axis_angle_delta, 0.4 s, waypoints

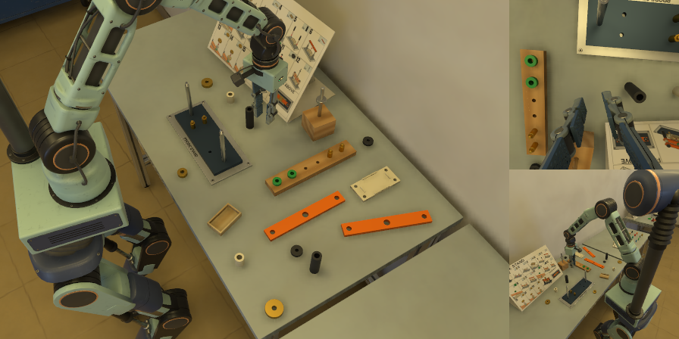R 508 103 142, -1 0 -100, -51 86 0, 28. Base. Camera 181 -766 1168, 19 55 -81, 94 -34 -1

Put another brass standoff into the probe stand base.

position: 13.0 -9.3 -3.5; rotation: 0.38 -0.67 0.64 0.8
